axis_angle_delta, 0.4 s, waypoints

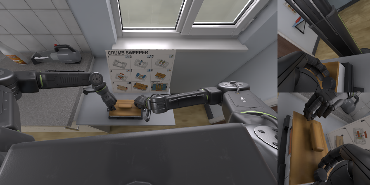R 322 -32 75, -1 -1 -100, 70 71 -1, 26, tips 12 21 105, 21 59 106, 5 59 106, -8 35 47, -19 35 43. L 341 149 76, 0 0 -100, 83 56 0, 26, tips 13 -20 105, 20 -58 106, 5 -58 106, -8 -36 47, -19 -35 43. Base. Head -5 62. Camera 119 -6 652, 47 -4 -88, -9 -100 0

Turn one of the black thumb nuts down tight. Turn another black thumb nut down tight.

right position: -0.1 0.1 0.1; rotation: 0.01 0.01 1.00 45.0; gripper: 2.8; thumb: 0.0 -0.1 0.0; index: 0.0 0.1 -0.1; middle: 0.0 0.0 -0.1; ring: 0.0 -0.1 0.3; little: 0.0 -0.1 0.2
left position: -0.1 0.1 0.0; rotation: 0.00 0.00 1.00 54.3; gripper: 2.9; thumb: 0.0 0.2 -0.1; index: 0.0 -0.2 0.0; middle: 0.0 -0.1 0.0; ring: 0.0 0.0 0.0; little: 0.0 0.0 0.1
base: 0.0 0.0 0.0
